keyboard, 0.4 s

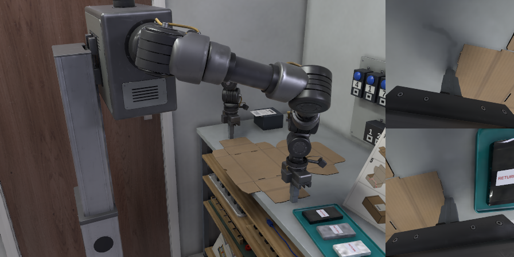R 321 695 1013, 0 100 0, 29 0 -96, 0. L 160 695 1550, 0 100 1, 29 0 -96, 0. Base. Camera 707, -1 39 92, 100 4 0

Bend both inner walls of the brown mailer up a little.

R> a1 w5 L> d2 s4
